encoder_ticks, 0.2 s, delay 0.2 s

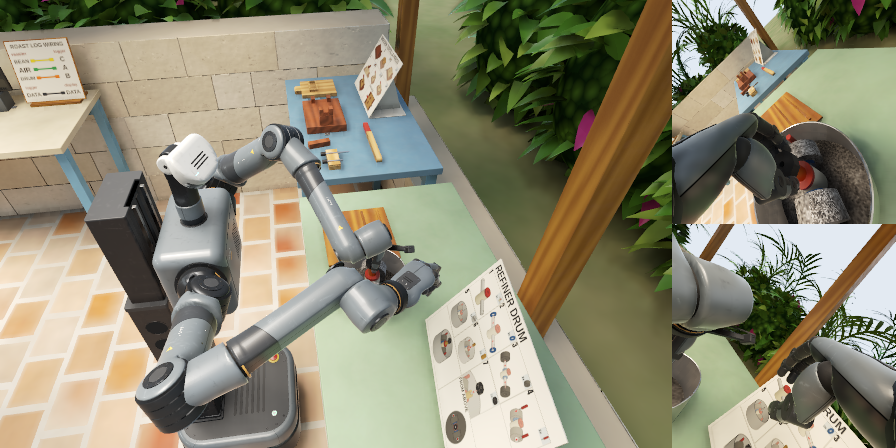R joints 69 113 -48 119 128 -32 -11, 568 -281 291, 41 29 -87, 71 50 50, 36, tips 17 20 123, 26 73 125, 6 73 125, -13 41 66. L joints 136 14 -112 80 130 -97 153, 514 -58 141, -1 0 -100, -12 -99 0, 33, tips 16 -21 123, 26 -70 125, 6 -71 125, -13 -40 64. Torso joints 542. Base. Camera 325 -835 1011, 8 73 -67, 99 -13 -2
2828,3339,1497,3407,3506,1684,1924,36,17,20,123,26,73,125,6,73,125,-13,41,66,3592,2207,777,2960,3523,939,3790,33,16,-21,123,26,-70,125,6,-71,125,-13,-40,64,542,0,0,2048

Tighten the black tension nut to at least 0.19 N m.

2828,3337,1497,3405,3505,1684,1925,36,17,20,123,26,73,125,6,73,125,-13,41,66,3634,2329,780,3199,3319,1137,3561,18,18,-40,119,25,-59,122,6,-60,122,-13,-40,60,542,0,0,2048
